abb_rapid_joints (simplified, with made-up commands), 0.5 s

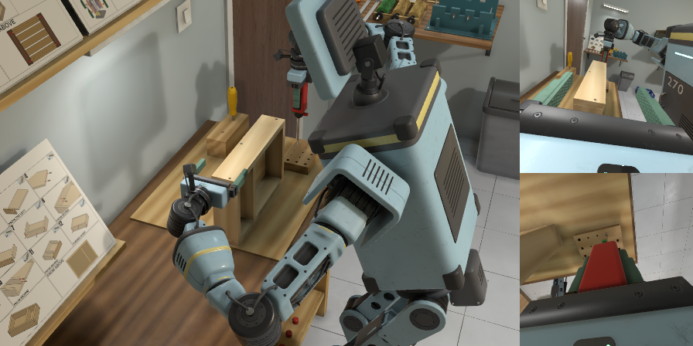R joints 134 79 -104 119 -84 94 -139, 397 -401 214, 1 0 -100, -1 -100 0, 42. L joints 55 63 -32 119 -29 51 -73, 407 159 307, -1 -100 0, -100 1 0, 105. Torso joints 437. Base. Camera -193 1407 1281, 30 -76 -58, -93 -37 0
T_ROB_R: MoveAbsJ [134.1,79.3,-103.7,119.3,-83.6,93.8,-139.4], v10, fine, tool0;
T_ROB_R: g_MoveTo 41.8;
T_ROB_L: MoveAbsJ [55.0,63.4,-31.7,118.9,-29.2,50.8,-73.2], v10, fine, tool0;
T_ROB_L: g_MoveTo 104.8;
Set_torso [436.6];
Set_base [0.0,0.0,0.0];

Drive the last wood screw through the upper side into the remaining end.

T_ROB_R: MoveAbsJ [143.7,72.8,-98.6,113.7,-73.5,105.0,-136.9], v300, fine, tool0;
T_ROB_R: g_MoveTo 31.9;
T_ROB_L: MoveAbsJ [54.7,63.4,-31.7,118.7,-29.2,50.9,-73.5], v10, fine, tool0;
Set_torso [437.9];
Set_base [0.0,0.1,0.0];
